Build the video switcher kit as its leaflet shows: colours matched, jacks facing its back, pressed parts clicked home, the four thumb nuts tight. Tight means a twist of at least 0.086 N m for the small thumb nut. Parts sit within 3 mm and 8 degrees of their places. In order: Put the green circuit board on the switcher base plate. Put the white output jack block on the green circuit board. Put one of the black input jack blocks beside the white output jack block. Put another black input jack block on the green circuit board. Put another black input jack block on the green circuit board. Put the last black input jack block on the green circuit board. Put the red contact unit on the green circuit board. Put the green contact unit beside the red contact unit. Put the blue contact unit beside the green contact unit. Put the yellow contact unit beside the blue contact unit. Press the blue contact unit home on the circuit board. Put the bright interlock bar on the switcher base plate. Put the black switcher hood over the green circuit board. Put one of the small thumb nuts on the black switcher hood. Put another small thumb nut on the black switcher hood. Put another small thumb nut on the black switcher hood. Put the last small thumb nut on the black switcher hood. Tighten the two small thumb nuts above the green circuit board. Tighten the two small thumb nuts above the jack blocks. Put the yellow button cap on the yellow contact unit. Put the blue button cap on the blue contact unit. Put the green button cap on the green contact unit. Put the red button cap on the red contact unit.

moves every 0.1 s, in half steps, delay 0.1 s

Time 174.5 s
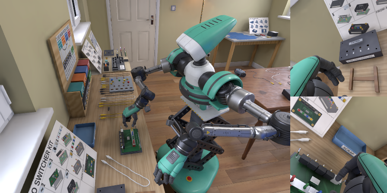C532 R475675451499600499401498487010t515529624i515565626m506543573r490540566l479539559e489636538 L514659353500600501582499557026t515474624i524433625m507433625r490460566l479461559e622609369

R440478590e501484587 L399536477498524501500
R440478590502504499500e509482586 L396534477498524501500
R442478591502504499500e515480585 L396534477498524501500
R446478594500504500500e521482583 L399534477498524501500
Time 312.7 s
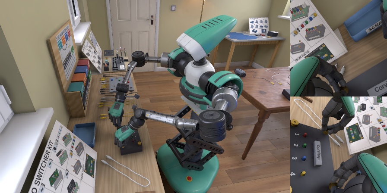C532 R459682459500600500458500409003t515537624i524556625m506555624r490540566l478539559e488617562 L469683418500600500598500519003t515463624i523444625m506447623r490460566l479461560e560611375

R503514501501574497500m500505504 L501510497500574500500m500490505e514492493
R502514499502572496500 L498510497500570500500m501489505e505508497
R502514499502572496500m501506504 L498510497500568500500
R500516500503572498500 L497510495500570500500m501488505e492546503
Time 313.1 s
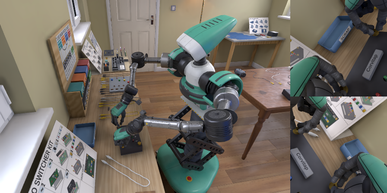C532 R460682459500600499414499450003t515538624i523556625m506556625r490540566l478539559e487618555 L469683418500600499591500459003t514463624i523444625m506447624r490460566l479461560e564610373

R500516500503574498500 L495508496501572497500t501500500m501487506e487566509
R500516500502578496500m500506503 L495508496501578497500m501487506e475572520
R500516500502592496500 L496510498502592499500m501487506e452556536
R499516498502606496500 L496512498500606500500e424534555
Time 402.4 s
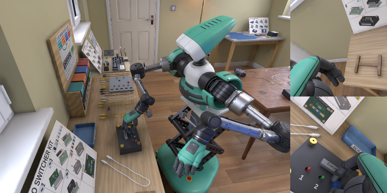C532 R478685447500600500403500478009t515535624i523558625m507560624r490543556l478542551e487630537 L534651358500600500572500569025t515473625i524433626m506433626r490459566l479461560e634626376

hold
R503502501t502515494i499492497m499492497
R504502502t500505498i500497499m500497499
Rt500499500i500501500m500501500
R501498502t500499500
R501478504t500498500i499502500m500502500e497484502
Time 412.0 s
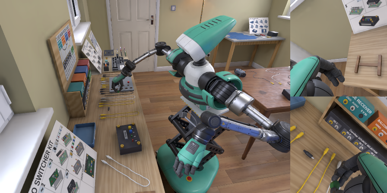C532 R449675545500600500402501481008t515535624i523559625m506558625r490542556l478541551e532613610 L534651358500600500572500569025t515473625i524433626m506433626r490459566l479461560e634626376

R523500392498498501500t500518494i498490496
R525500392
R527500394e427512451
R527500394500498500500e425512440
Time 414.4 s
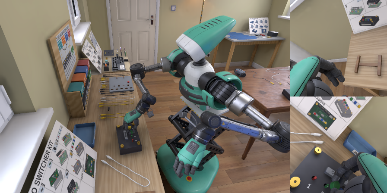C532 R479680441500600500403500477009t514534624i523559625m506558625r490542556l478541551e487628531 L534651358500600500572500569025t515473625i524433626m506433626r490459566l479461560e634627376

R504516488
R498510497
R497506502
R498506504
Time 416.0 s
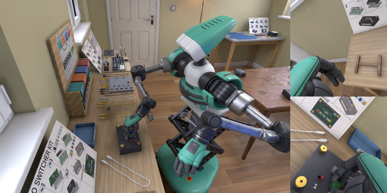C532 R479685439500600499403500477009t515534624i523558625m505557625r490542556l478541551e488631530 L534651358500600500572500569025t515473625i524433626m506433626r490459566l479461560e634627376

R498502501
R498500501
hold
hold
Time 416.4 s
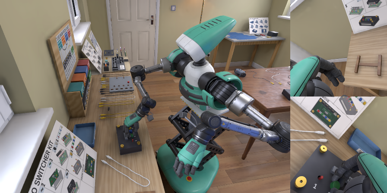C532 R479684439501600500403501477009t515534624i523559625m506557625r490542556l478541551e488631530 L534651358500600500572500569025t515473625i524433626m506433626r490459566l479461560e634627376

R501502502t501515495i499492497m500494497
R504502502t500505499i500497499m500498499
Rt500499500i500501500m500501500
R502496503t500498500i499501500m500501500
R500476507t500498500i499502500m500501500e496484505
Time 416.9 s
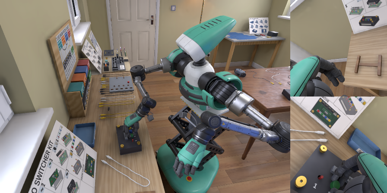C532 R480684439501600500403501478011t515533624i524561625m506559625r490542556l478541551e488631530 L534651358500600500572500569025t515473625i524433626m506433626r490459566l479461560e634627376

R496454515t500498500i499502500m500502500e493474515
R483458549t500497500i500502500m500503500e491478550
R469480585t500497500m500505500r500498503l500499503e491486586
R461494605500502500500r500498506e497492609
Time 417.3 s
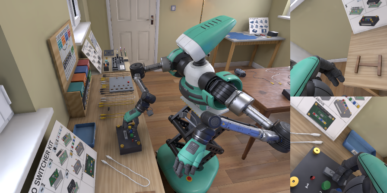C532 R477677447501600500403501478017t515531624i523563625m506561625r490542556l478541551e486626540 L534651357500600500572500569025t515473625i524433626m506433626r490459566l479461560e634626376

R459498609i501501500r500498506l501497504e507492612
R460500608m501501500r500500503l501499504e516490611
R462500607r500500502l501499504e525488609
R461500609502502499500r500500502e535488607
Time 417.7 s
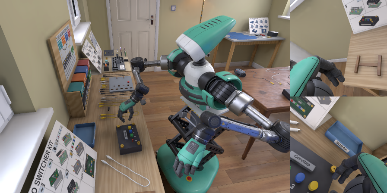C532 R470677467501600500402500478020t515529624i524564625m506565625r490540562l479539556e488625558 L534651358500600500572500569025t515473625i524433626m506433626r490459566l479461560e634627376

R459498609r500500502l500500502e543488601
R461500609r500500502e551486598
R466502609r500500502l500500501e556484592
R469500609500502500500e564482589
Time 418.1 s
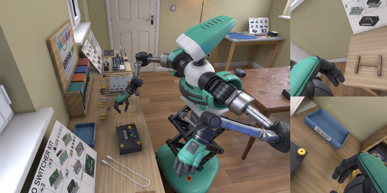C532 R461677490501600500402501479020t515529624i524565625m507565625r490540564l479539559e496622580 L534651358500600500572500569025t515473625i524433626m506433626r490459566l479461560e634626376

R472500611
R475500612501502502500
R479502614
R482500615
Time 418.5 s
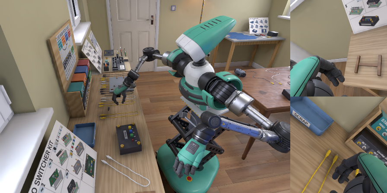C532 R455677513501600500402501480020t515529624i524565625m507565625r490540566l479539559e511619598 L534651358500600500572500569025t515473625i524433626m506433626r490459566l479461560e634627376

R486498614500502500500
R492500615
R495500615
R499500615
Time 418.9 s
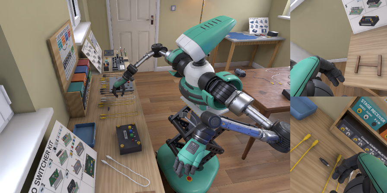C532 R452677541500600500402500481020t515529624i524565625m507565625r490540566l479539559e533613611 L534651358500600500572500569025t515473625i524433626m506433626r490459566l479461560e634627376

R504500614500502500500e579484523
R506500615e575488516
R509500615500502500500e568486511
R516502615502502499500e562484506
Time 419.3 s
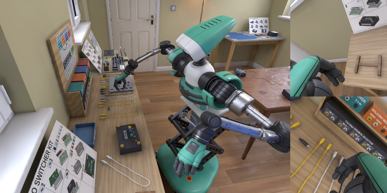C532 R453677565500600500402500482020t515529624i524565625m507565625r490540566l479539559e549610614 L534651358500600500572500569025t515473625i524433626m506433626r490459566l479461560e634626376

R518500614e561486504
R520500613e554490501
R518498614500502500500e546496500
R521500614
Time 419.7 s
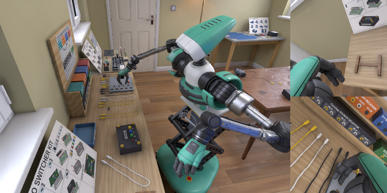C532 R457677589501600500402501483020t515529624i524565625m507565625r490540566l479539559e561608615 L534651358500600500572500569025t515473625i524433626m506433626r490459566l479461560e634626376

R521500614
R520500613
R518506607502502499500
R515526585e503522501
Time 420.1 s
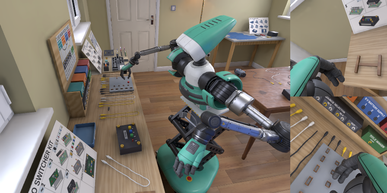C532 R462678613501600499401501483020t515529624i524565625m507565625r490540566l479539559e566609615 L534651358500600500572500569025t515473625i524433626m506433626r490459566l479461560e634626376

R510546556
R505554528
R501548509
R501528502
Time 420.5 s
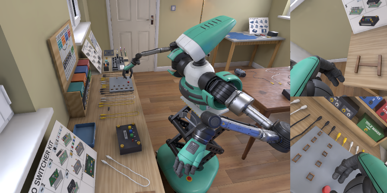C532 R463687623501600500401501484020t515529624i524565625m507565625r490540566l479539559e564613615 L534651358500600500572500569025t515473625i524433626m506433626r490459566l479461560e634627376

R500510500
hold
hold
R502512499499500503500
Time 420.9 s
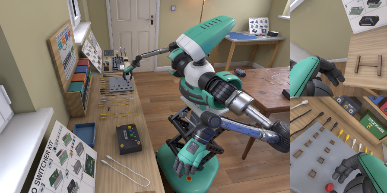C532 R463689623501600500401501484020t515529624i524565625m507565625r490540566l479539559e564613615 L534651358500600500572500569025t515473625i524433626m506433626r490459566l479461560e634627376

R502524499
R502526499
R499522498
R500512500
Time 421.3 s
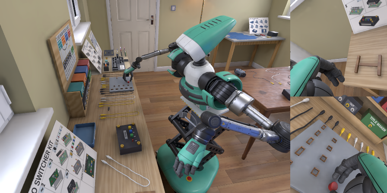C532 R464693623500600500401500484020t515529624i524565625m507565625r490540566l479539559e563614615 L534651358500600500572500569025t515473625i524433626m506433626r490459566l479461560e634627376

hold
hold
hold
R500500500t500504500i500495500m500495500
hold
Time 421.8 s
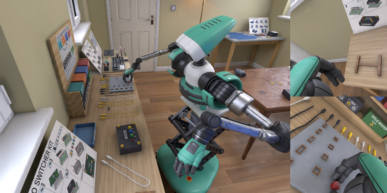C532 R463695623500600500401500484020t515529624i524565625m507565625r490540566l479539559e563615615 L534651358500600500572500569025t515473625i524433626m506433626r490459566l479461560e634627376

Ri500495500m500495500
Rt500503500i500495500m500495500
Rt500499500i500495500m500499500
hold
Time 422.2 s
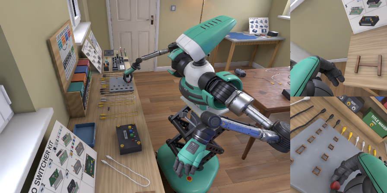C532 R463695623500600500401500484012t515532624i524559626m507559626r490540566l479539559e563615615 L534651358500600500572500569025t515473625i524433626m506433626r490459566l479461560e634627376

Rt501508498i499497499m499496498r500500499
Rt502516495i498495497m499492496r500500497l501500498
Rt502513497i499497498m500494498
Rt501513496i499495498m500494498r500500497l501500497
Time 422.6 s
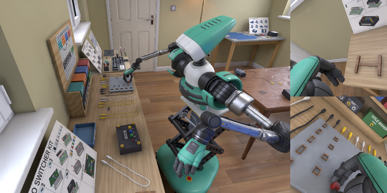C532 R463695623500600500401500484010t515533624i524557625m506558625r490540564l479539558e563615615 L534651358500600500572500569025t515473625i524433626m506433626r490459566l479461560e634627376

R500492500t501513496i499494498r500500497l501500497
R500480500i498493498m499494497
R500468500r500500497l500500498
R502464499m500493497r500500497l500500498
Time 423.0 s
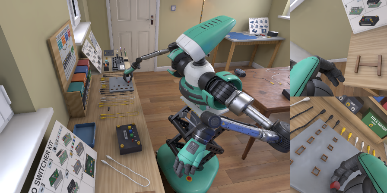C532 R463692623500600500401500484009t515534624i524558625m506558625r490540561l480539555e564614615 L534651358500600500572500569025t515473625i524433626m506433626r490459566l479461560e634627376

R502470499
R500484500m500494497r500501498l500501498
hold
hold
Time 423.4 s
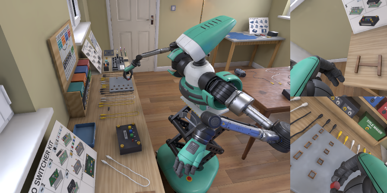C532 R464687623500600500401500484009t515534624i524558626m506558625r490540558l479540553e565613615 L534651358500600500572500569025t515473625i524433626m506433626r490459566l479461560e634627376

Rt500512496r499501499l500501499
R500486500
R499462498
R497446482r500501499l500501499
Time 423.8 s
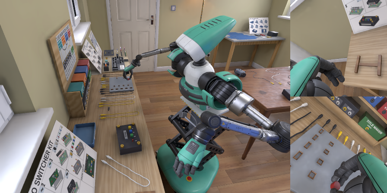C532 R463685623500600500401500484009t515533624i524558626m506558625r490541557l478541552e566612615 L534651358500600500572500569025t515473625i524433626m506433626r490459566l479461560e634627376

R493442451
R488456423e502484499
R485480404t501513496r500501499
R480496394500498500500t501515495i499492497m500492497
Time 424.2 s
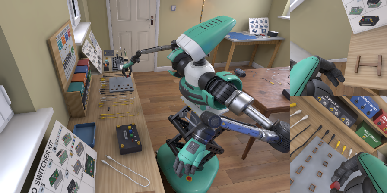C532 R462675612500600500401500484009t515533624i523558626m506558625r490542556l478542551e567608614 L534651358500600500572500569025t515473625i524433626m506433626r490459566l479461560e634626376

R481500392t501517494i499491496m500492496
R483500390t501518494i498491496m500491496
R483500390498498501500t501516494i498493497m499492496e460506501
R483500390t501518494i498492497m499491496e455512502
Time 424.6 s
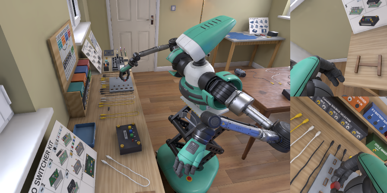C532 R458675589500600500401500483009t514534624i524557625m506558625r490543556l478542551e559606615 L534651358500600500572500569025t515473625i524433626m506433626r490459566l479461560e634627376

R483500390e450514501
R484498392
R485498391t501515495i498493497m500492496
R490500390500498500500t501516494i498492497m500491496
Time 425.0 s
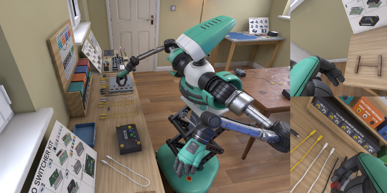C532 R454675566499600500402500483008t514534624i524557625m506558625r490543556l478542551e547609614 L534651358500600500572500569025t515473625i524433626m506433626r490459566l479461560e634627376

R493500391t501512496i499494498m500494497
R495500391i499494498m500493497
R500500391
R503500391500498500500m500493497
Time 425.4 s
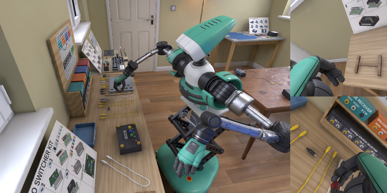C532 R452676543500600500402500482009t515534624i524557625m506558625r490543556l478542551e531614610 L534651358500600500572500569025t515473625i524433626m506433626r490459566l479461560e634627376

R507500391t501514496i498493498m500492497
R510500391
R513498392498498501500t501515495m500492496e421522443
R517500391t501517494i498492497m500491496e424514439
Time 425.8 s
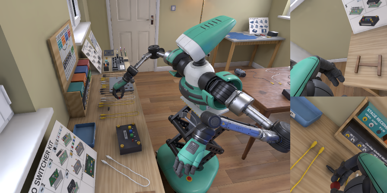C532 R454676519500600500402500481009t514534624i524557625m506558625r490543556l478542551e514619600 L534651358500600500572500569025t515473625i524433626m506433626r490459566l479461560e634626376

R520500391500498500500e425516430
R524500394e429520422
R527498394t502518494i498491497e436522415
R530500396e443518411
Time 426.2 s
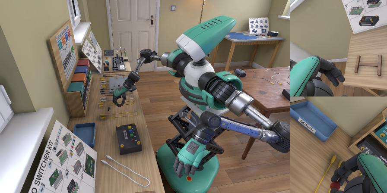C532 R458676497500600500402500480009t514534624i524557625m507558625r490543556l478542551e498623583 L534651358500600500572500569025t515473625i524433626m506433626r490459566l479461560e634627376

R533500397e449512409
R535500396500498500500
R535500396m499490495
R538500396497498499500
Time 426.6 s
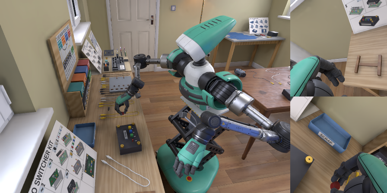C532 R465676474500600501402500479009t514534624i524557625m507558625r490543556l478542551e489626563 L534651358500600500572500569025t515473625i524433626m506433626r490459566l479461560e634627376

R539498398e480508397
R537498399500498500500e488504394
R537500399e497504393
R537500399e505504395
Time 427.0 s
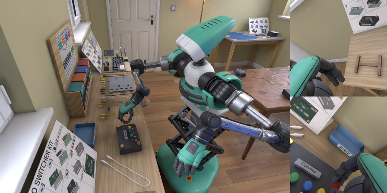C532 R473676452500600500402500478009t515534624i524557625m507558625r490543556l478542551e486628540 L534651358500600500572500569025t515473625i524433626m506433626r490459566l479461560e634626376

R537502402e511504400
R529508422498498501500e514506422
R517524454e513512455
R506526481
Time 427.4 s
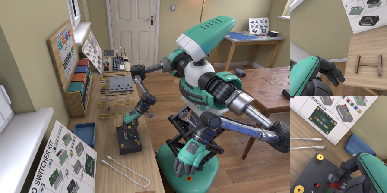C532 R479677435500600501402500478009t515534624i524557625m507558625r490543556l478542551e488628525 L534651357500600500572500569025t515473625i524433626m506433626r490459566l479461560e634626376

hold
R500502500
hold
hold
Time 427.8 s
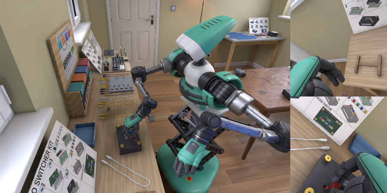C532 R480680433500600500403500478009t515534624i524557625m507558625r490543556l478542551e489630523 L534651358500600500572500569025t515473625i524433626m506433626r490459566l479461560e634626376

R507506493
R511512485499500498500
R509512489
R502508496
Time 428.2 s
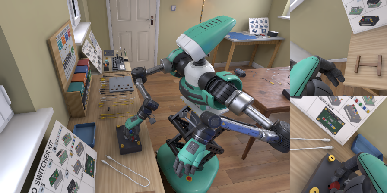C532 R481682431500600500403500477009t515534624i524557625m507558625r490543556l478542551e490631521 L534651358500600500572500569025t515473625i524433626m506433626r490459566l479461560e634626376

R497506502
R497506502
R498508501
R500506500
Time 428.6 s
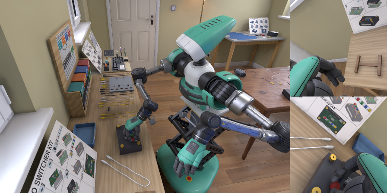C532 R481684431500600500403500477009t515534624i524557625m507558625r490543556l478542551e490632521 L534651358500600500572500569025t515473625i524433626m506433626r490459566l479461560e634626376

R500504500t501512496i499495498m499493497
hold
hold
R500508500t502516494i498493497m500492496
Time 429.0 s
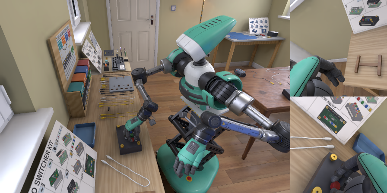C532 R481684431500600500403500477009t515533624i524557625m506558625r490543556l478542551e490632521 L534651358500600500572500569025t515473625i524433626m506433626r490459566l479461560e634626376

R500514500t502519494i498491497m500491496
R501516502t502520493m500490496
R501518502
R500518500
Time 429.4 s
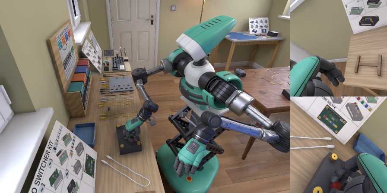C532 R481685431500600499403500478009t515533624i524557625m506558625r490543556l478542551e490632521 L534651358500600500572500569025t515473625i524433626m506433626r490459566l479461560e634626376

hold
R500510500
R498504501
R500502500502500499500
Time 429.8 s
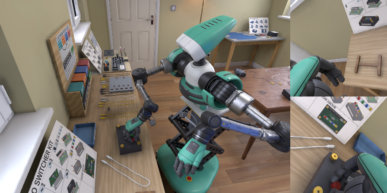C532 R481685431500600499403500477009t515533624i524557625m506558625r490543556l478542551e490633521 L534651358500600500572500569025t515473625i524433626m506433626r490459566l479461560e634626376

R500502500
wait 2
Rt502515495i499494498m499493497
Rt500505499i500498499m500497499
Rt500499500i500501500m500501500
Rt500499500i500502500
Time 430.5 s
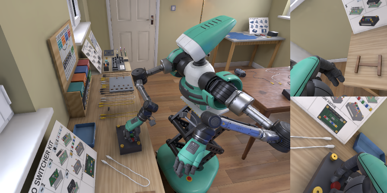C532 R481685431500600500403500478009t515533624i524557625m506558625r490543556l478542551e490633521 L534651358500600500572500569025t515473625i524433626m506433626r490459566l479461560e634626376

Rt500498500i499502500m500502500
Rt500498500i500502500m500503500
Rt500496500i500506500m500506500r500499501l500499501
Rr500499502
